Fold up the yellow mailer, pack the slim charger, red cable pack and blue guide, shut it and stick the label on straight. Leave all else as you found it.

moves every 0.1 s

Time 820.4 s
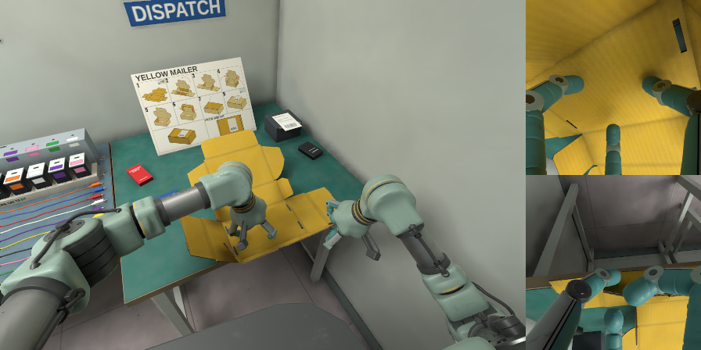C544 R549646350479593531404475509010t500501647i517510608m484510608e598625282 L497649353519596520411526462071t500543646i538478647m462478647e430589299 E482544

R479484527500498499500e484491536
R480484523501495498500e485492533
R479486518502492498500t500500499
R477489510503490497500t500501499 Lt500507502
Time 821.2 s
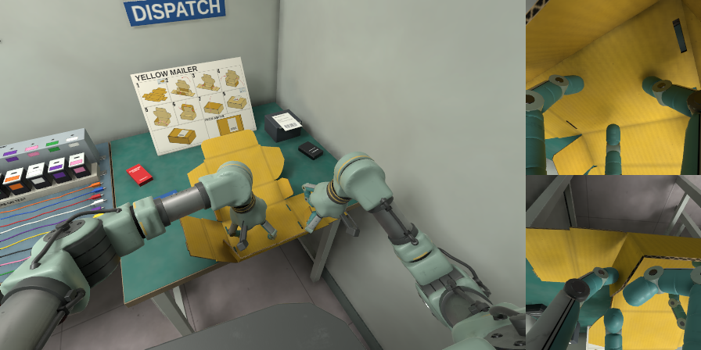C544 R535640358479593531402480492011t500498647i517510608m484510608e590621297 L497649353519596520411526462071t500543646i538478647m462478647e430589299 E482544

R478498483504483495500
R480500480504484495500t500503499
R483503478503487496500t500503499
R489503483502491497500
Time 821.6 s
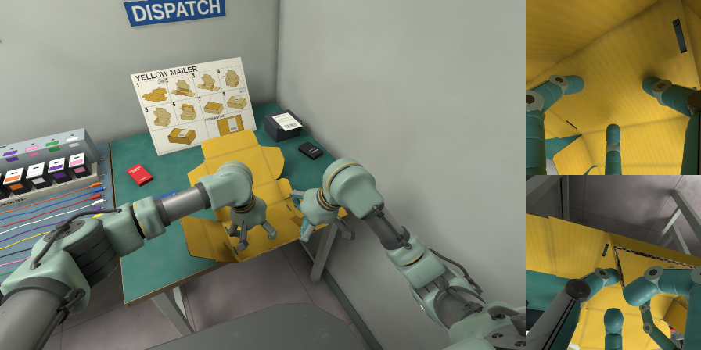C544 R529640352478593531404486475010t500500647i517510608m484510608e588623297 L497649353519596520411526462071t500543646i538478647m462478647e430589299 E482544

R495501490501495498500
R504497501502498497500 Lt500508503
R514492512504500496500e503496504
R531485527506502494500e510490507
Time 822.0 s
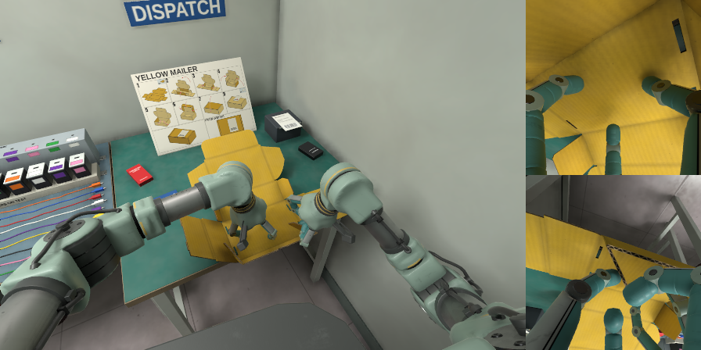C544 R529640351480592532405490470011t500501646i517510608m484510608e588623296 L498649353519596520411526462071t500543647i538478647m462478647e430589299 E482544

R546481537507503493500e515486508
R555483537507504493500t500499500e520487502 Lt500508501
R557492528506503495500t500498501e522493491
R561508510e525502472
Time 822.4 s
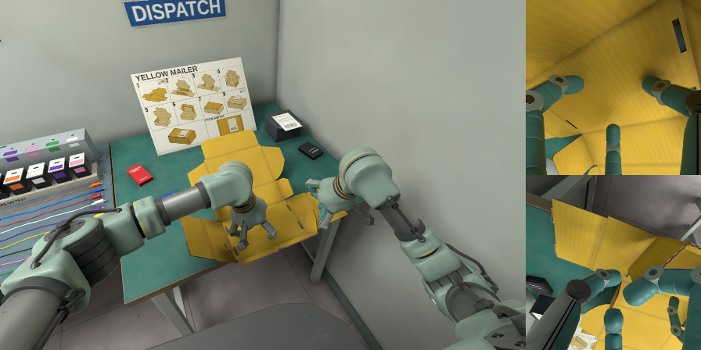C544 R545635362487591539404498473010t500501646i517510608m484510608e594619297 L498649353519596520411525462071t500543647i538478647m462478647e431589299 E482544

R564524495502501498500e528510454
R560536485e523515445
R551542484e514516446
R534543489e501518457
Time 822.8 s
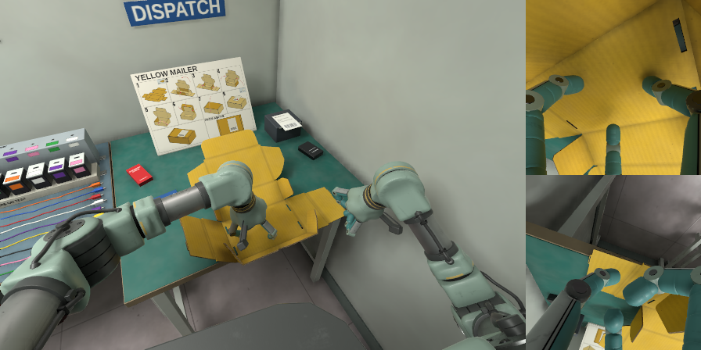C544 R563644360488591541403499474010t500500647i517510608m484510608e601622282 L497649353519596520411525462071t500543646i538478647m462478647e430589299 E482544

R518542495e491517470
R506536500e487515483
R500527505e487511493
R494516516e484507509
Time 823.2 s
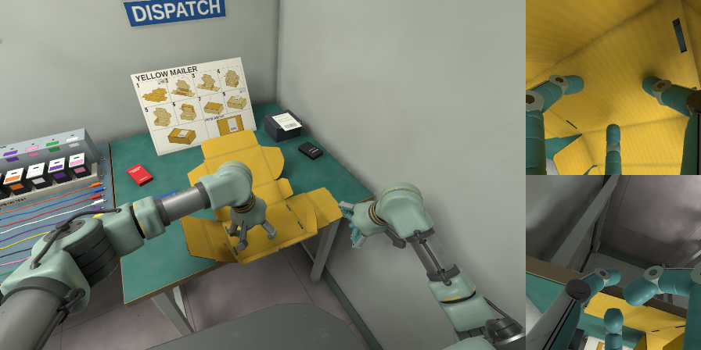C544 R568657360489591541403500474010t500500647i517510608m484510608e599627274 L497649353519596520411526462071t500543646i538478647m462478647e430589299 E482544

R488507526e481503522
R486500529e481500528
R487496525
R491486516
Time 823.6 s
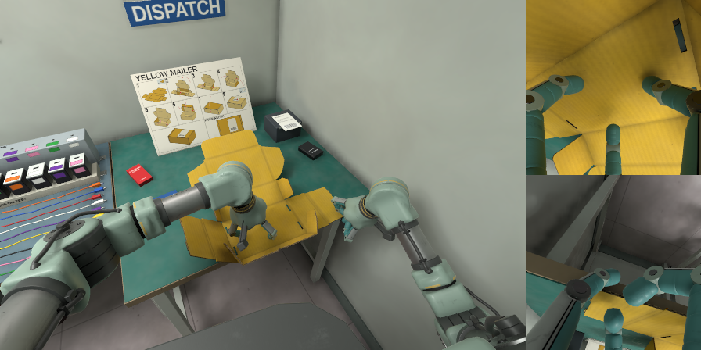C544 R565659367489591541403500474010t500500647i517510608m484510608e593628281 L497649353519596520411526462071t500543646i538478647m462478647e430589299 E482544

R494475507
R494461501
R490450497e508485522
R484443493e509481527
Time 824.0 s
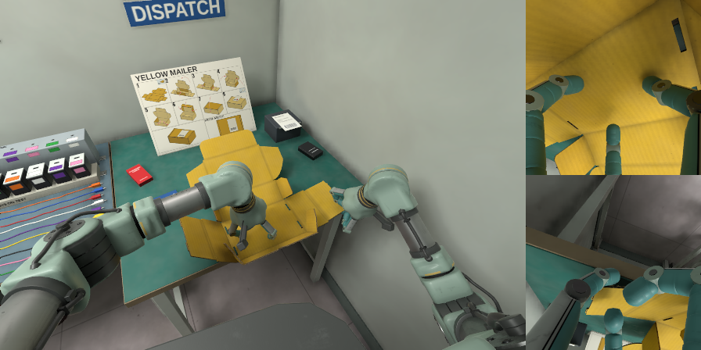C544 R563649369489591541403500474010t500500647i517510608m484510608e594625286 L497649353519596520411526462071t500543646i538478647m462478647e430589299 E482544

R476440489e510476531
R467442485e510472535
R458447480t500501499e509468538
R450456476e504467539
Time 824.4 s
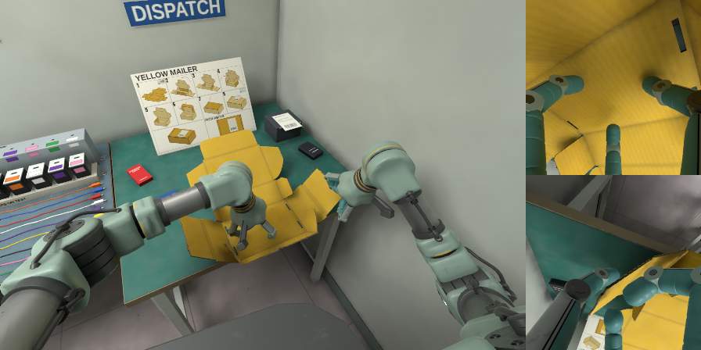C544 R554632365489590541403500474010t500499647i517510608m484510608e597617296 L497649353519596520411526462071t500543646i538478647m462478647e430589299 E482544

R444465473t500502499e502463542
R441477471e494466540 Lt500508501
R440488471e487471538
R448497474t500502499e484479531
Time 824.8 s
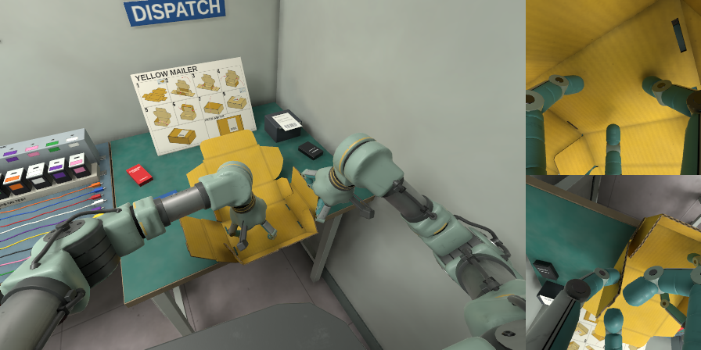C544 R536623357490590542403501474010t500499647i517510608m484510608e597606309 L497649353519596520411526462071t500543646i538478647m462478647e430589298 E482544

R463501481e486487521
R494500496e502494504
R525498511e519499488
R549501522e530504474 Lt500508502
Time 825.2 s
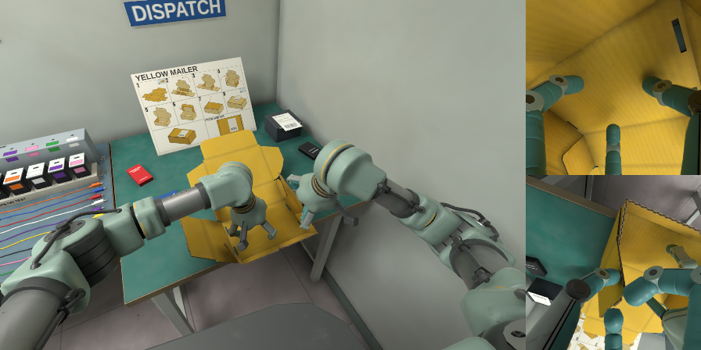C544 R530623354489590541403500474010t500500647i517510608m484510608e596603313 L498649353519596520411526462071t500543646i538478647m462478647e431589298 E482544

R560507527e531509467
R562515528e527513464
R560518527e522513465
R557513521e522507470
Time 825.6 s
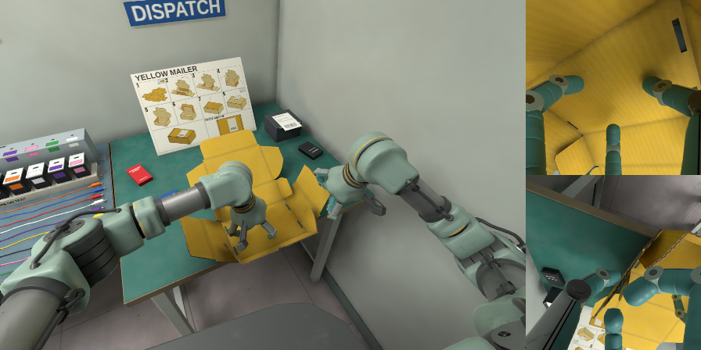C544 R549627363489591541403500474010t500501646i517510608m484510608e605605302 L497649353519596520411526462071t500543646i538478647m462478647e430589299 E482544

R553503515t500499500e523498475
R547493507e524490481
R540486502e523485486
R526488499
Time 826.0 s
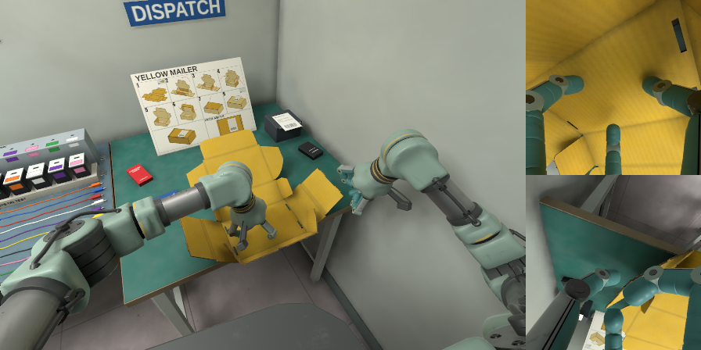C544 R564627366489591541403500474010t500500646i517510608m484510608e613604295 L497649353519596520411526462071t500543646i538478647m462478647e430589298 E482544

R514492499
hold
hold
hold
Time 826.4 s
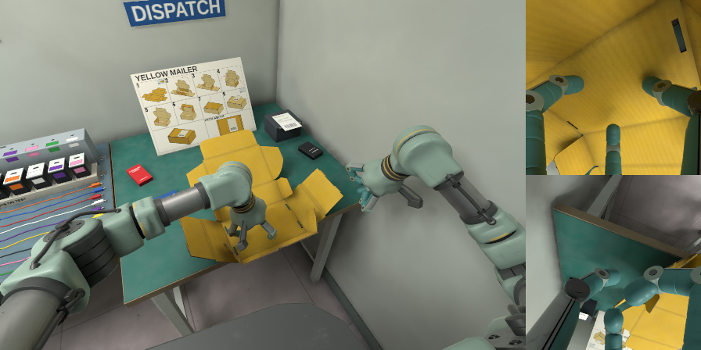C544 R568625366489591541403500474010t500500646i517510608m484510608e615602294 L497649353519596520411526462071t500543646i538478647m462478647e430589298 E482544

R489489504496508503500 Lt500508503
R479479509493517506500
R471470513489524509500
R469468515488527509500
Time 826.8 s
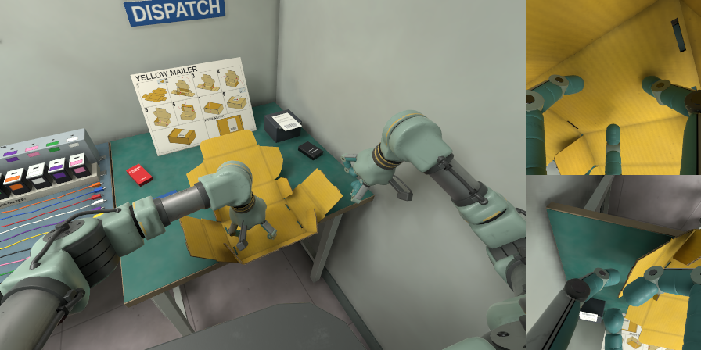C544 R562620369490593536401493491010t500500646i517510608m484510608e613597301 L497649353519596520411526462071t500543647i538478647m462478647e430589299 E482544

R473471513489524509500 Lt500508501
R478476510492519507500
R486484505495512505500
hold
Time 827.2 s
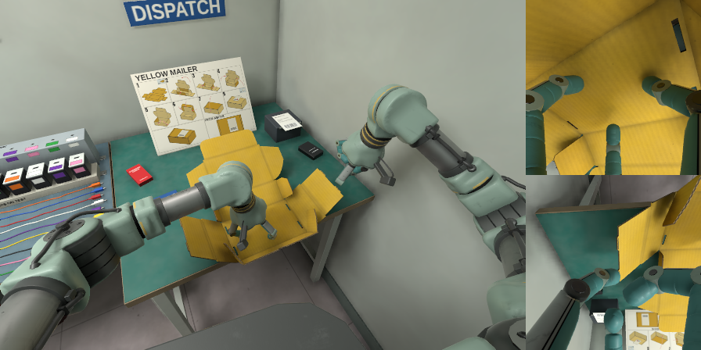C544 R556613372490595530402486511010t500500646i517510608m484510608e609588312 L497649353519596520411525462071t500543647i538478647m462478647e430589298 E482544

hold
hold
R499499500
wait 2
Rt500488505i503502511m497502511
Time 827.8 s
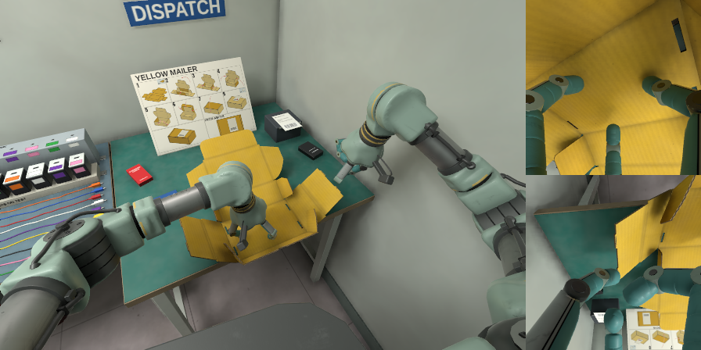C544 R555612372489595529402485513010t500500646i517510609m484510609e609587313 L497649353519596520411526462071t500543647i538478647m462478647e430589298 E482544

Rt500463509i517510531m483510531
Rt500442506i540523538m460523538 Lt500508501
Rt500437497i548528525m452528525
Ri534520509m465520509
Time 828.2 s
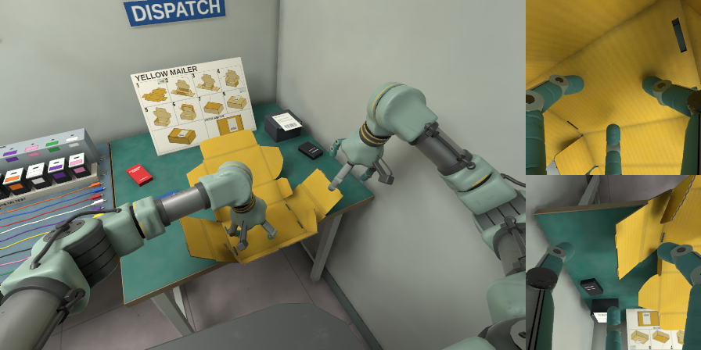C544 R555612372489595529402485513119t500435652i559534649m441534649e609587313 L497649353519596520411526462071t500543646i538478647m462478647e430589298 E482544

Rt500474493i519511499m481511499
hold
hold
R477500509497507501500t500503499i497498500m502498500e476502519
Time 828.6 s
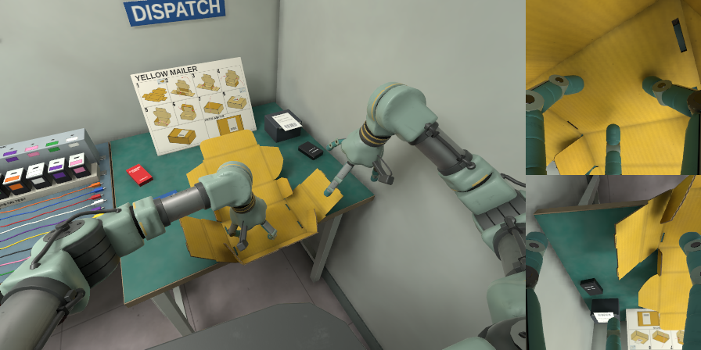C544 R555612372489595529402485513142t500418647i571541647m430541647e609587313 L497649353519596520411526462071t500543646i538478647m462478647e430589298 E482544

R455502518494514501500t500510499i492495500m507495500e456500534 Lt500508502
R436505525492520502500t500507502i490494503m509494503e438499544
R433507527491523502500t500501499i500500499m500500499e434496542
R438509524491524503500t500501499i499499499m501500499e437496535
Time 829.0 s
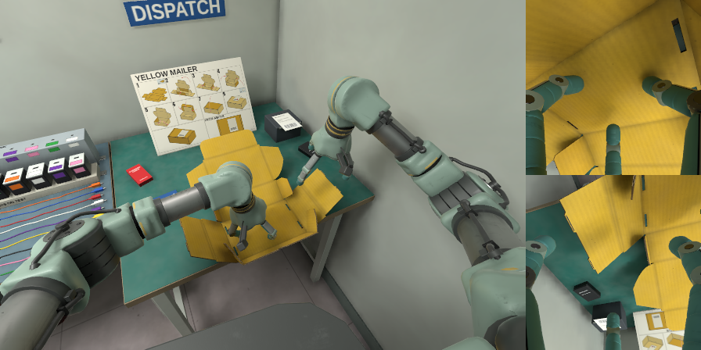C544 R540614378492597524406485531131t500426648i563536649m437536649e594587324 L497649353519596520411526462071t500543646i538478647m462478647e430589298 E482544

R447511521491524503500t500501498i500500498
R458513517491524503500t500503500i498499499m502499499
R468515514491522503500t500505501i494496501m506496501
R478518511494516502500t500518502i478487502m522487502
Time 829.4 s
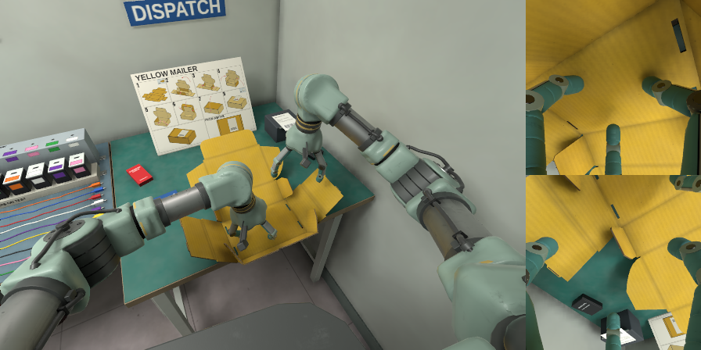C544 R525619385494599514419487558122t500430647i559534647m440534648e578586331 L498649353519596520411526462071t500543646i538478647m462478647e431589298 E482544

R485521508t500504501i494497501m505497501
R490525506t500495499i506504499m494503499
R492529504m488507498
R494533503i508505498
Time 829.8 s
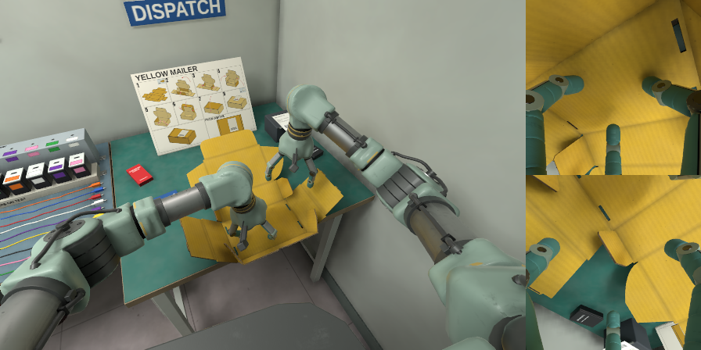C544 R522627387494599513422487562123t500429647i559534648m440534648e572589331 L498649353519596520411526462071t500543646i538478647m462478647e431589298 E482544

R495535502e486525491
R497532502e488522492
R498527501 Lt500509502
R499517500
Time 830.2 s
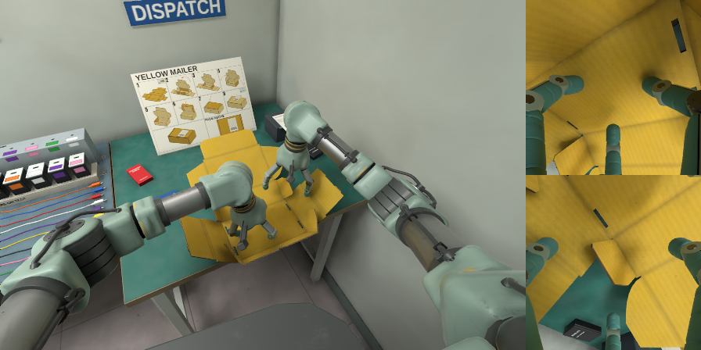C544 R521637388494599513422487562126t500429647i561536647m439535647e569596329 L498649353519596520411526462071t500543646i538478647m462478647e431589298 E482544

hold
hold
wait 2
R499499499
hold
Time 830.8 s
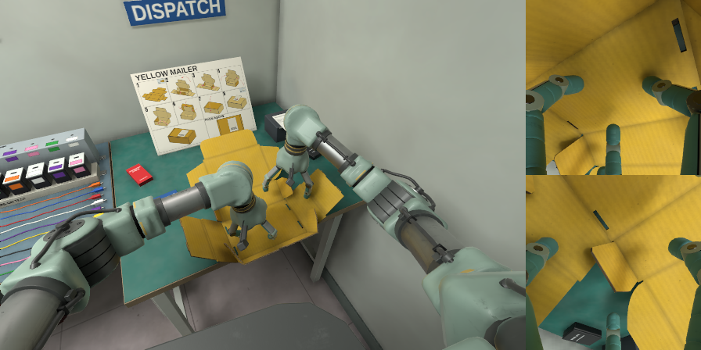C544 R521639387494599513422487562126t500429647i561536647m439535647e569597328 L498649353519596520411526462071t500543646i538478647m462478647e431589298 E482544

Ri487492502m513493502
Ri483490503m518490503
Rm517490502
Ri483490500m517490500
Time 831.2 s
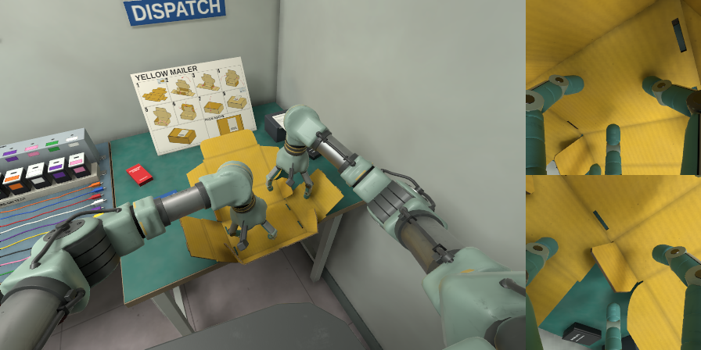C544 R521639387494599513422487562101t500429647i546527649m455526650e569597328 L498649353519596520411526462071t500543646i538478647m462478647e431589298 E482544

Ri483490499m517490499
Ri483490498m517490498
Ri483490496m517491496
Ri485491496m516491495
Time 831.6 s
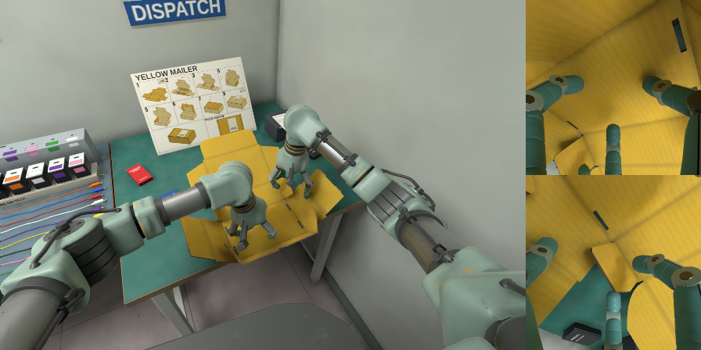C544 R521639387494599513422487562070t500428647i525514646m476514647e569597328 L498649353519596520411526462071t500543646i538478647m462478647e431589298 E482544

Ri486492496m514492495
Ri488493497m512493496
Ri488493497m511493497
Ri489493496m511494497
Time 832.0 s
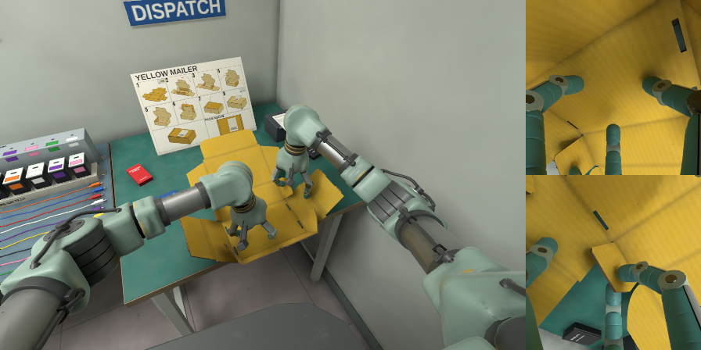C544 R521639387494599513422487562047t500428647i510506643m490505642e569597328 L498649353519596520411526462071t500543646i538478647m462478647e431589298 E482544

Ri489493495m511494496
Ri488494494m512494494
Ri487495493m512495494
R500499497m511498495
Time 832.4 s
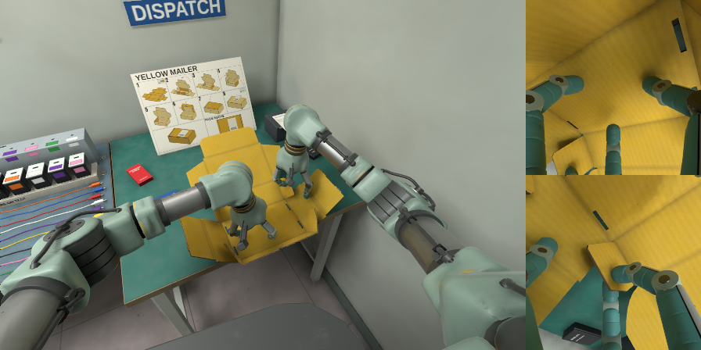C544 R521639387494599513422487562042t500428647i508501642m493500642e569597328 L498649353519596520411526462071t500543646i538478647m462478647e431589298 E482544

R501498492i488498494
R503498488
R504498485500499500500
R505498484
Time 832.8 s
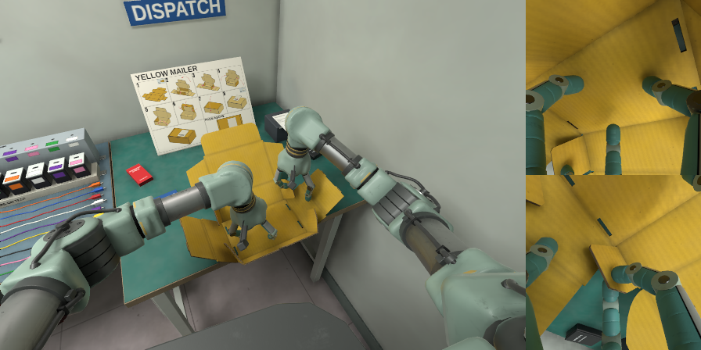C544 R522638384494599513422487561042t500428647i508502642m493500642e571597327 L498649353519596520411526462071t500543646i538478647m462478647e431589298 E482544

R505499483500498500500
R505500482
R505501482500498499500 L499508498
R504502484
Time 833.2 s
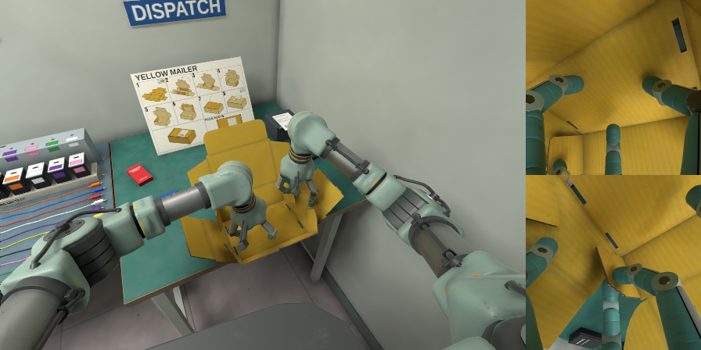C544 R523639379494599513421487560042t500428647i507504642m493500642e576599325 L498649353519596520411526462071t500543646i538478647m462478647e431589298 E482544

R503503488
R501503493 Lt500508502
R499503497
hold
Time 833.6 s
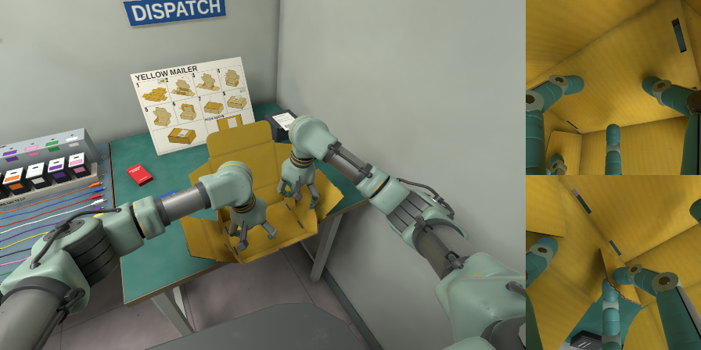C544 R524640377494599513421487560042t500428647i507504642m493500642e578599324 L498649353519596520411526462071t500543646i538478647m462478647e430589298 E482544

R499502500
hold
hold
R499501499
Lt500509502
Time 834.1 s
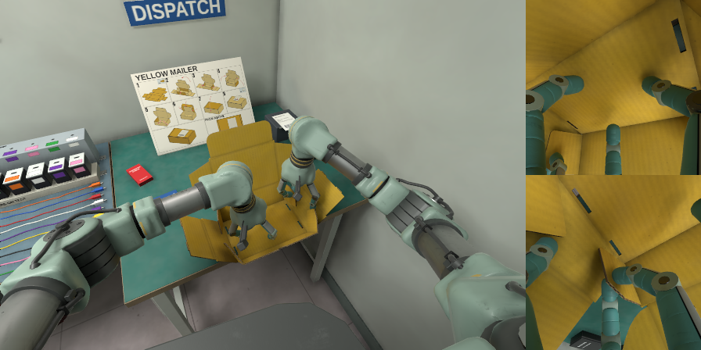C544 R524640377494599513421487560041t500428647i507503642m493499641e578600324 L498649353519596520411526462071t500543646i538478647m462478647e430589299 E482544

hold
L498496497t500517501i506496500m494497500
L496471495t500528500i514492500m486492500
L492446492t500539497i520489500m480489500
L488428488t500533495i520489499m480488499
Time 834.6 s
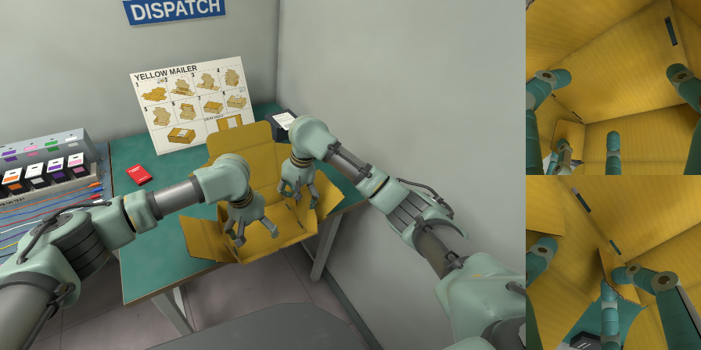C544 R524640377494599513421487560041t500428647i507502641m493498641e578599323 L496640351520596520412527462116t500575646i553469647m446469647e428585298 E482544

L484429482t500509499m487492499e472459505
L480442478501500501500t500496501e473464502
L472457472501499505500t500491502i503498500e469469497
L460471463503498509500t500494501
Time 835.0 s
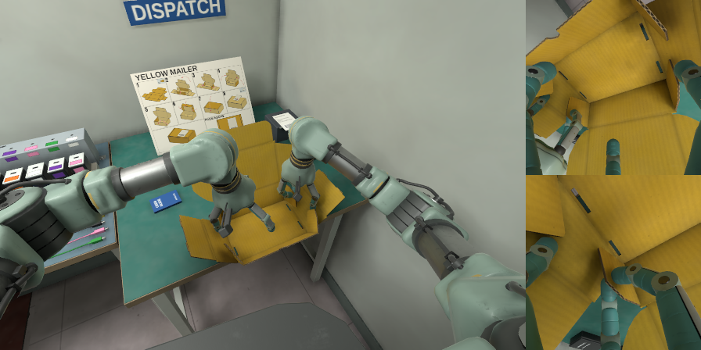C544 R524640377494599513421487560041t500428647i507502642m493498641e578600323 L490623345519596522411526462131t500575646i564463646m437463646e418573299 E482544

L445479452504497513500m499500500
L431484442505497515500
L423488436505496516500
L421491435505496517500e446470469
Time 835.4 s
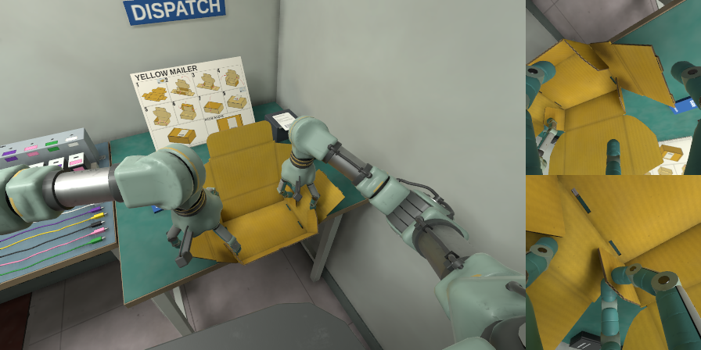C544 R524640377494599513421487560041t500428647i507502642m493498641e578600323 L469618328503596528410514460131t500574646i564463647m436463646e402562294 E482544

L429493443505496517500
L445496456505497516500
L462503470504497513500
L478517483
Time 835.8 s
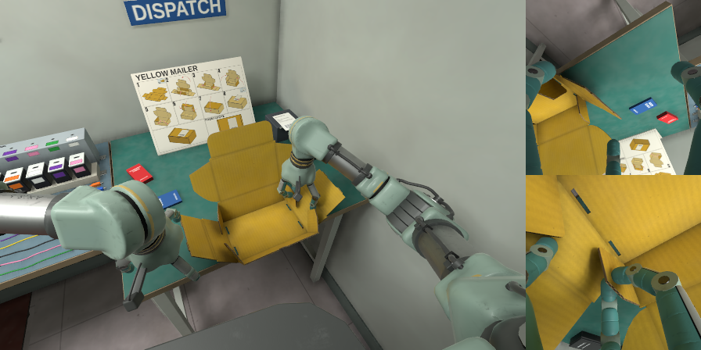C544 R524640377494599513421487560041t500428647i507502642m493498641e578600324 L452617314487593533410502457131t500574646i564463647m436463646e391554287 E482544

L487533491
L493550495
L495555496
L498546497e499547490
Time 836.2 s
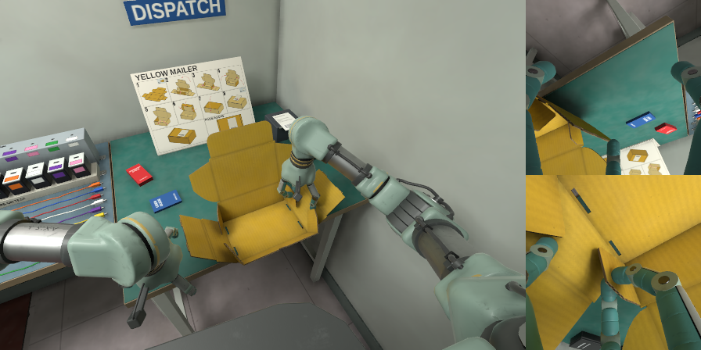C544 R524640377494599513421487560041t500428647i507502642m493498641e578600323 L449632313484593533410500456131t500574646i564463647m436463646e390564285 E482544

L499530498
L500515498
hold
hold
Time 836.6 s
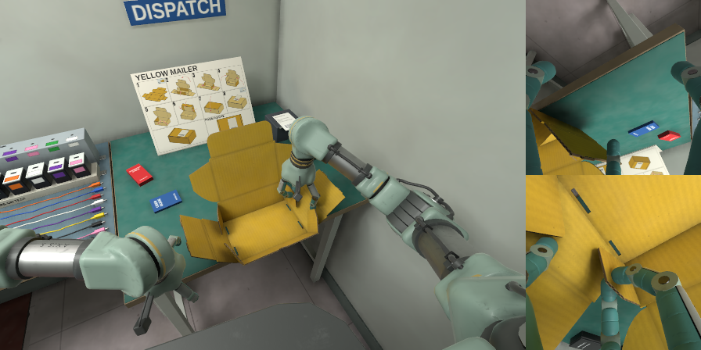C544 R524640377494599513421487560041t500428647i507502642m493498641e578600323 L449638313484593533410500456131t500574646i564463647m436463646e390572283 E482544

L500500499
hold
hold
L507498502
L513497505
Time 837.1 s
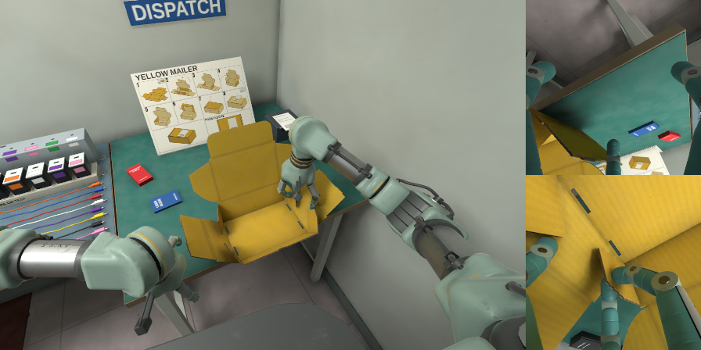C544 R524640377494599513421487560041t500428647i507502642m493498641e578600324 L450638313484593533410500456131t500574646i564463647m436463646e390573283 E482544

L518495508
L520492509
L520487509
L521483509
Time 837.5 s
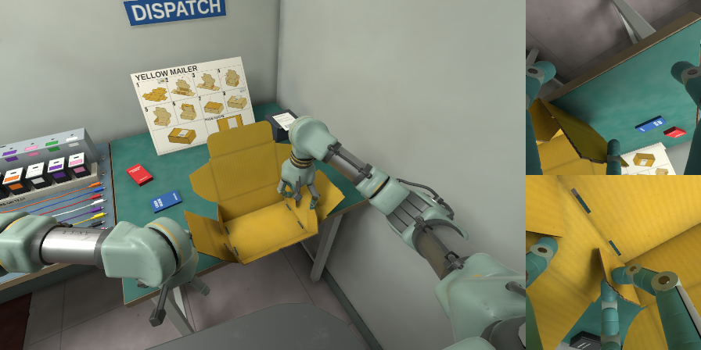C544 R524640377494599513421487560041t500428647i507502642m493498641e578600323 L456635316484593533410500456131t500574646i564463647m436464646e396571288 E482544

L523485510
L526490511
L529498513
R500501497 L531503514m501499500
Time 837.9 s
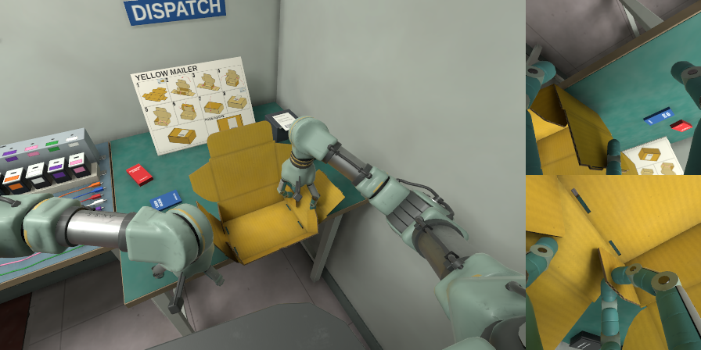C544 R524640377494599513421487560041t500428647i507502642m493498641e578600323 L464633320484593533410500456131t500574646i564463647m436464646e403567294 E482544

R500502495 L528505512
R501504493 L522503509e521508509
R501504492499502500500 L516502506e513509505
R501504492499504501500 L512500504
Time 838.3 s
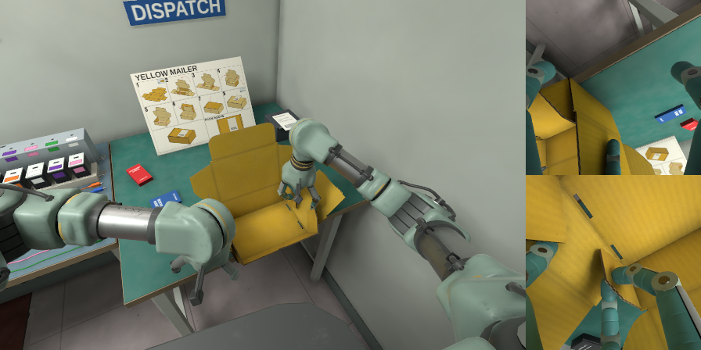C544 R524641375494599513421487560041t500428647i507502642m493498641e579600323 L471634323484593533410500456131t500574646i564463647m437464646e411569297 E482544

R500504493499506501500 L510500504
R500504494500508501500 L510499504
R501505495499513501500 L511500504
R501507495499517502500e498507496 L512500505m500499501
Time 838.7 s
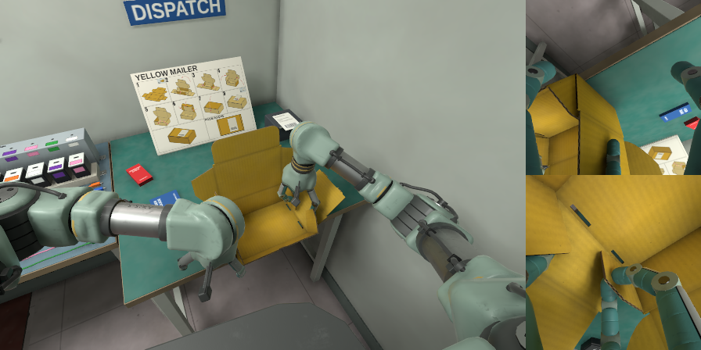C544 R524642374494599513428487568041t500429647i507502642m493498641e580601322 L474634325484593533410500456131t500574646i564463647m437464646e414569299 E482544

R501509496498521503500 L514500505
R501511496499521503500 L514499506
R500509497499516502500 L511499505
L508499503
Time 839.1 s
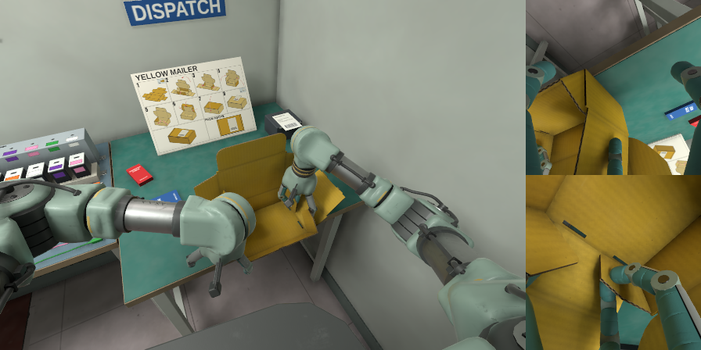C544 R525645373494599513442486580041t500429647i507500641m494497640e581603321 L478634327484593533410500456130t500574646i564463647m436466648e418569301 E482544

L505499502m501495499
hold
Lm500493498
Lm500492498
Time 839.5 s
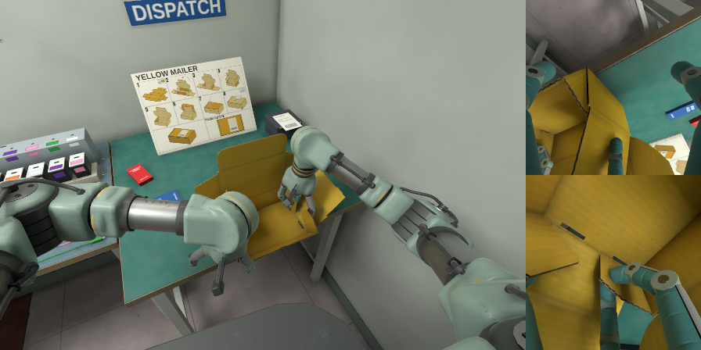C544 R525645373494599513444486582041t500429647i507500641m494497640e581603321 L479634327484593533410500456129t500573646i564463647m437468647e420569301 E482544

Lm500491498
Lm500491499
Lt500496500i497502500m505495500
L501500501t500488500i490506500m512503500
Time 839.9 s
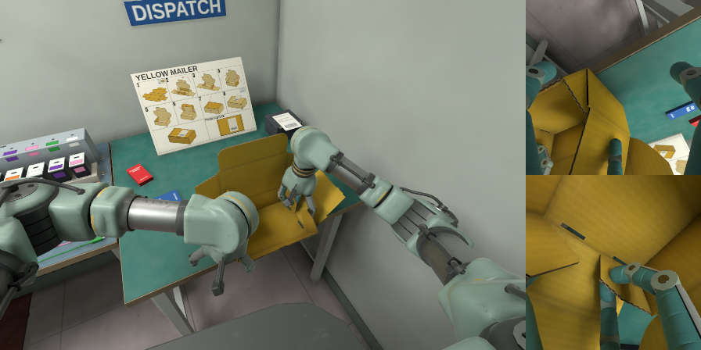C544 R525645373494599513444486582041t500429647i507500641m494497640e581603321 L479634327484593533410501456126t500571646i562464647m438467647e420569301 E482544

L502500502501501501500t500488500i490506500
L502500503502501501500t500491500i501500500m512504500
L502500504502501502500t500495500i504498500m513504500
L501500505503501502500t500496500m507500500
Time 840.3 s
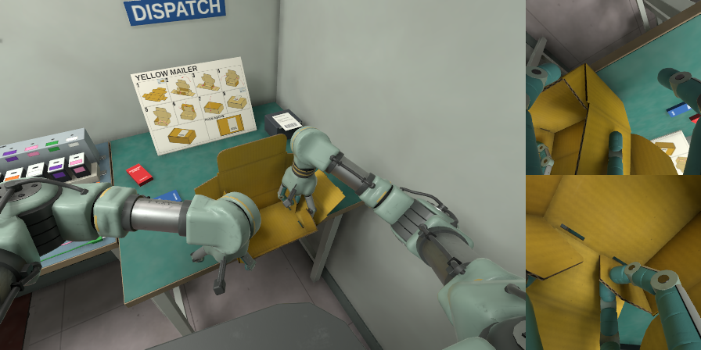C544 R525645373494599513444486582041t500429647i507500641m494497640e580603321 L479635329483592535410500456106t500559646i560466647m451475646e420569302 E482544

L501500504t500495500m506500500
L501500504503501501500t500493500m505499500
L501499505503501501500t500493500
L502500505504500502500t500500501i490505502m510502500
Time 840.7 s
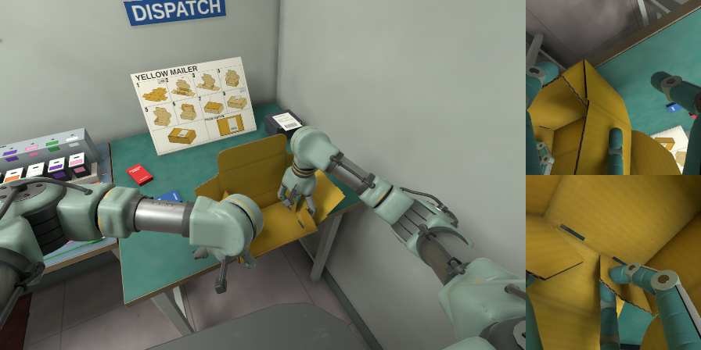C544 R525645373494599513444486582041t500429647i507500641m494497640e581603321 L480635330482591538410501457099t500552646i562465646m456478646e422570302 E482544

L502500505504500502500t500491500i475513502m521509497
L502500505504500502500t500480497i461521498m533515491
L501500505504500502500t500477496i462521495m531515489
L501499505504500502500t500507500i502499498m484488503
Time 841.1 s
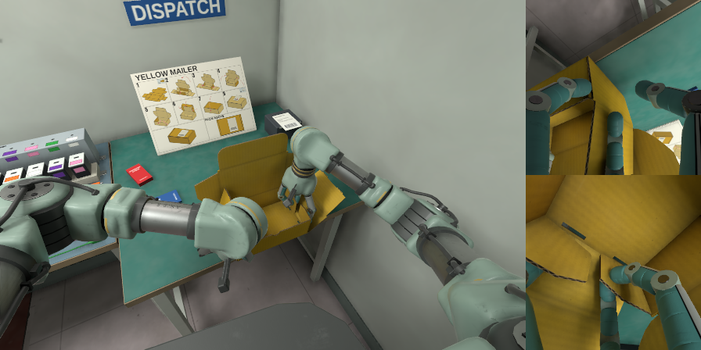C544 R525645373494599513444486582041t500429647i507500641m494497640e580603321 L480635332480589542410501456037t500533644i528485646m486494638e423570302 E482544

L500499504504500502500t500515502m468478507
L501499505505500502500t500515502i519488500m462474506
L502500505505501503500i507495500m472478500
Ri490497495 L503500504504501502500i501499500m480482498
